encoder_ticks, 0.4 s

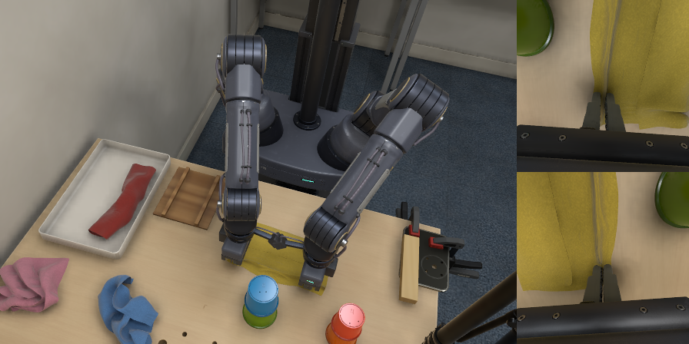R joints -36 52 -25 79 0 58 -70, 527 -36 13, 0 0 -100, 100 -1 0, 2. L joints -11 43 0 86 -23 57 -66, 530 141 13, 1 0 -100, -100 0 -1, 6. Torso joints 325. Base. Camera 1049 124 988, -63 -16 -76, -31 95 6
1636,2645,1769,2952,2052,2705,1247,2,1928,2533,2043,3023,1782,2697,1299,6,325,0,0,2048

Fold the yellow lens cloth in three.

1632,2647,1767,2959,2050,2700,1251,3,1930,2535,2043,3027,1782,2696,1296,3,325,0,0,2048
